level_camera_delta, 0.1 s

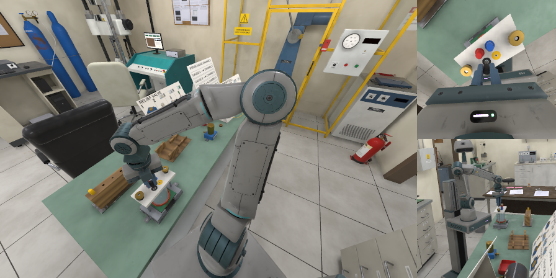R -215 473 283, 0 100 0, 86 0 51, 14. Base. Camera 1528, 0 66 75, 100 0 0

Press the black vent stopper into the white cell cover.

R501503500500500500486 B500500500
